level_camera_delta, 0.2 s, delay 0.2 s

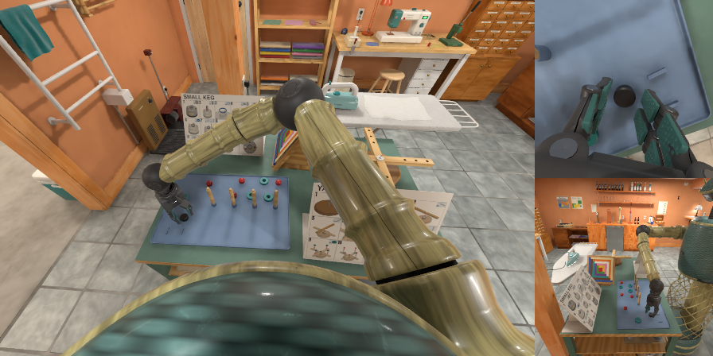R -345 716 411, 0 100 0, -73 0 -68, 43. Base. Head 3 50. Camera 1564, 0 77 64, 100 0 0

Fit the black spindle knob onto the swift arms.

R500516498500500500500 B500500500
